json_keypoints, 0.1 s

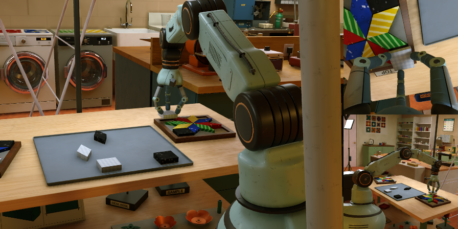R 239 -611 914, 0 2 -100, 95 -30 -1, 50, tips 0 -33 146, 29 16 147, -28 17 147. Base. Camera 82 788 1314, 10 -95 -29, -99 -12 4
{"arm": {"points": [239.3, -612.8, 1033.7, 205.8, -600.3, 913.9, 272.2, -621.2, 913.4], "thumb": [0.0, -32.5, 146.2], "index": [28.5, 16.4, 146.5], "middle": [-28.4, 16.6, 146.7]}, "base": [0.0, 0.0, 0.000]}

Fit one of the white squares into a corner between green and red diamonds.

{"arm": {"points": [239.6, -614.4, 1031.2, 213.1, -604.9, 911.4, 265.5, -621.5, 911.1], "thumb": [0.0, -25.5, 144.2], "index": [18.7, 10.7, 143.2], "middle": [-18.6, 10.9, 143.4]}, "base": [0.1, 0.2, 0.000]}
